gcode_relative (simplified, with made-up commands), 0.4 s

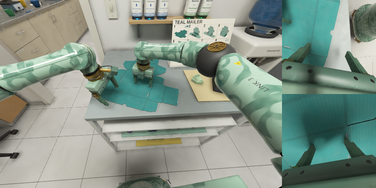R 641 -86 15, 0 0 -100, -44 -90 0, 83. L 524 87 82, 2 -26 -97, -89 43 -14, 100. Base. Head -8 50. Camera 191 -11 455, 64 -9 -76, -14 -99 0

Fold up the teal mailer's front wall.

T1 G91 G1 X-19.2 Y-2.2 Z1.1 A0.0 B0.0 C0.0 S83.0
T2 G91 G1 X-19.1 Y-3.3 Z-8.8 A-1.2 B-3.0 C0.0 S100.0
